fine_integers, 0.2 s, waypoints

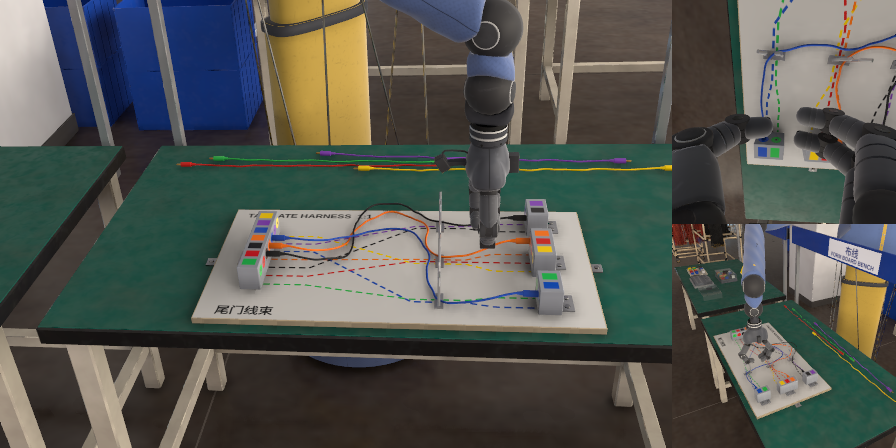R 905 -436 139, 1 0 -100, -71 71 -1, 24, tips 0 -24 158, 15 23 160, -15 23 160. Base. Camera 1666 -1317 882, -68 51 -52, 62 78 -6
90463,-43638,13932,-11940,28898,-50,2435,0,-2410,15846,1517,2277,16004,-1517,2274,16008,0,0,0

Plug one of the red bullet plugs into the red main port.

80751,-44906,13971,-11962,28927,78,2431,0,-2430,15867,1517,2249,15991,-1517,2303,16051,-1,3,3
